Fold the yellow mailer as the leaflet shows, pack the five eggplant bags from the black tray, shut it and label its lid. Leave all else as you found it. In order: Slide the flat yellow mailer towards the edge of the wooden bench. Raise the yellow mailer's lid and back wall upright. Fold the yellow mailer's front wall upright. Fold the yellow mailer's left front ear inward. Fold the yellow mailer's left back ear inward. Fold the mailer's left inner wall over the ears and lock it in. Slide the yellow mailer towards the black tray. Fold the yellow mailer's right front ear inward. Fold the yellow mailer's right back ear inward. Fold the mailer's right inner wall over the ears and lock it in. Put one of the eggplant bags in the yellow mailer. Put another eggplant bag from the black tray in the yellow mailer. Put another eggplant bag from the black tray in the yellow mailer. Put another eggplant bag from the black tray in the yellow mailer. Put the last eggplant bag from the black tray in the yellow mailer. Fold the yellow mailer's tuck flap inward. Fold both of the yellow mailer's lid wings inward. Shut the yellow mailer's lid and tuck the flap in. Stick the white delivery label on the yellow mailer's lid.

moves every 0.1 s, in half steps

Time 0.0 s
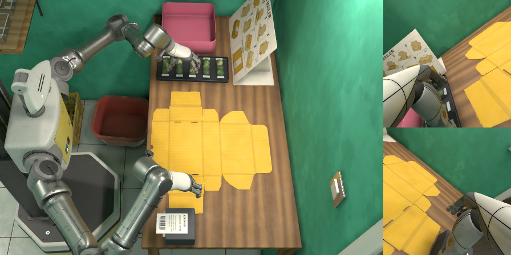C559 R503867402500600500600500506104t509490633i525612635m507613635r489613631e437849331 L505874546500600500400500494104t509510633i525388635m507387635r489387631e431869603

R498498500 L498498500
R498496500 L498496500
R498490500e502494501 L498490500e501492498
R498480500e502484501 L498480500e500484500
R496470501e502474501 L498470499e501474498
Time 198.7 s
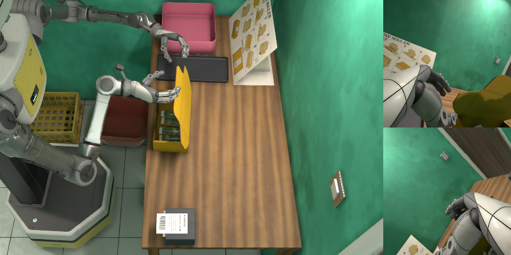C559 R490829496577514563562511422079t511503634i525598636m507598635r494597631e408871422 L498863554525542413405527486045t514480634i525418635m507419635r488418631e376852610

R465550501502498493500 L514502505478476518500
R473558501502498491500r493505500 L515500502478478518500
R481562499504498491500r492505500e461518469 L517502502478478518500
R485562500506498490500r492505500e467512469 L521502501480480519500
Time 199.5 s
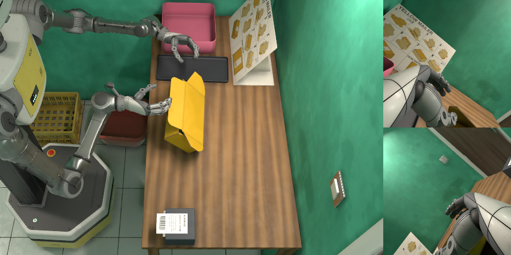C559 R483850496578503563563501422080t511503634i525598636m507599636r487599631e396876412 L512863554532526409406500467045t514480634i525418635m507419635r488418631e382860600

R503520497 L517498496499502502500
L498498499
hold
R494502491i500499500m500498500r500499500
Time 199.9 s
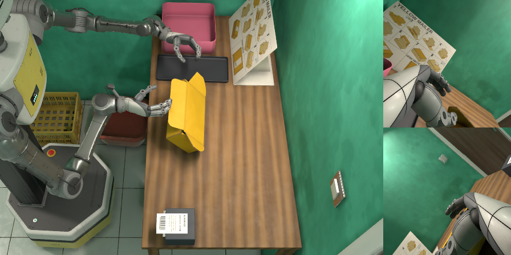C559 R483850496577503563563501423080t511503634i525598636m507599636r486599631e396877411 L512863554532526409406500467045t514480634i525418635m507419635r488418631e385859601

R465506468t501503500i500495500m500494500r502494500
R443512440500498502500t501507500i500492500m500491500r503492500e431516449
R461516413497494505500t502510500i500490500m500490500r502490500e410518438
R495516398493488506500t502510500i500489500m500489500r501489500e412510438
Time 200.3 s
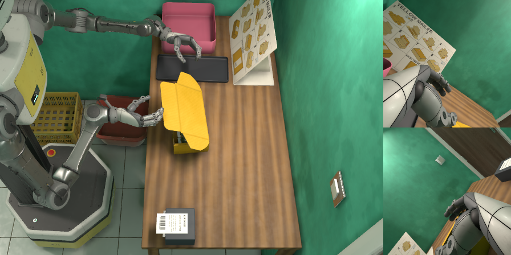C559 R477853483575506565565502424062t512510634i525589636m507589636r489589631e384879402 L513863554532526409406500467045t514480634i525418635m507419635r488418631e385859601

R522518391490486509500t502510500i500495500m500495500r500495500e425502439
R532520389490486509500t501508500i500496500m500495500r500495500e440494441
R535522388490486509500t500503500i500497500e452490442
R535522386489486507500t500499500i500499500m500499500r500498500e474476424
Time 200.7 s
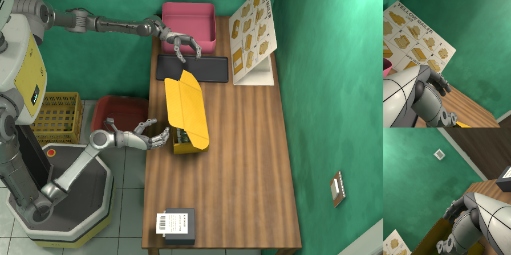C559 R483858464568515572573501431049t513519634i525584636m507583636r489583631e371878389 L513863554532526409406500467045t514480634i525418635m507419635r488418631e385859601

R535518388487484507500t500503499i500496499m500498499e501456399
R541518395488484509500t500501500i500499500m500499500e523438387
R557516409492480508500t500503500i500498500e546430396
R575510429493476506500t500500501i500501500e567428413
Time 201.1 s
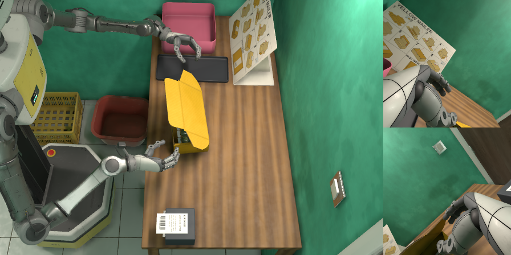C559 R494863442555524580582500443045t514520634i525581635m507581635r489582631e375867368 L513863554532526409406500467045t514480634i525418635m507419635r488418631e385859601

R597504451497470503500e592426433
R600496471498470500500e601430458
R566494483498480500500t500500499
hold
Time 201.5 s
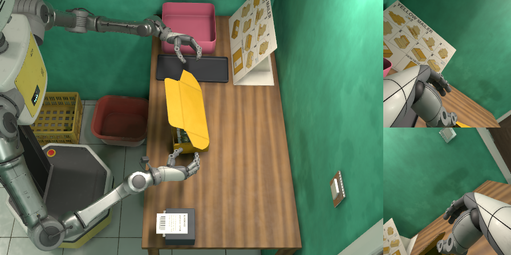C559 R510863437540526588591500458046t514520634i525582635m507581636r489582631e392854358 L513863554532526409406499467045t514480634i525418635m507419635r488418631e384859601

hold
Ri500499500
hold
hold
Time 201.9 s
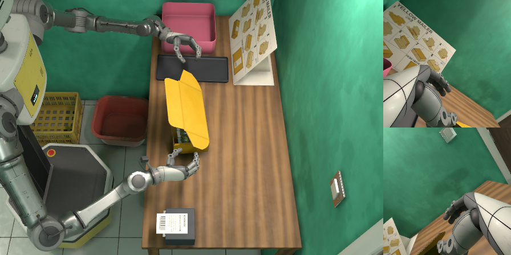C559 R509862437540526588591500458046t514520634i525581635m507581636r489582631e392854357 L513863554532526409406500467045t514480634i525418635m507419635r488418631e384859601

R502502501
hold
R500500500
hold
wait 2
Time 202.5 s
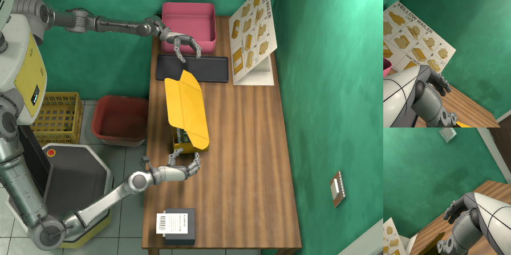C559 R510863437540526588591500458045t514520634i525581635m507581636r489582631e392854358 L513863554532526409406500467045t514480634i525418635m507419635r488418631e384859601

R474488513488502493500t500503501i500497501m500496500r500497500
R451478527474504486500t501506501i500494501m500495500r500493500
R437472535466504482500t501509501i500495500m500494500r500495500
R439472534465504482500t501505500i500494500m500494500r500495500e489494488
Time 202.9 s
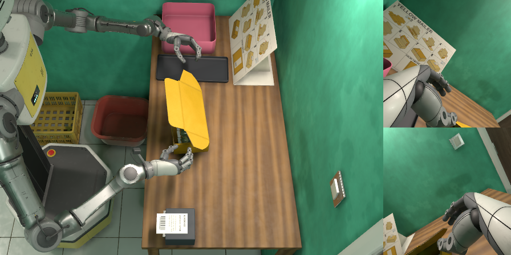C559 R502860441545535582589486457036t514525635i525577636m507577636r489577631e389854357 L513863554532526409406500467045t514480634i525418635m507419635r488418631e384859601

R440474534466504482500i500497500m500498500r500495500e495492489
R442474533466504482500t500505498i500494499m500498499
R443476535466504482500t500502500i500498500m500498500r500499500
R446478539466504482500t500502499i500497499r500499500
